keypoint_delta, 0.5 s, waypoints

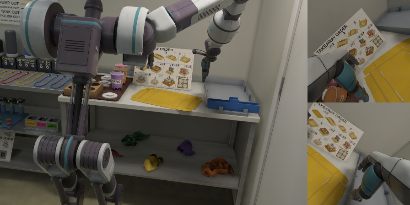R 347 481 1790, 1 99 12, 19 -12 98, 80, tips 22 8 153, 30 106 155, 6 109 155. L -20 478 1923, -8 99 -12, -43 -14 -89, 105, tips 21 5 154, 30 -121 155, 6 -120 155. Base. Camera 1452, 2 35 93, 100 -6 0

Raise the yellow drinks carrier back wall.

R484525538500491497492513453t501519499i500489499m500490499 L518528510498500505501500493t500500499i500501500m500500499 B500500500
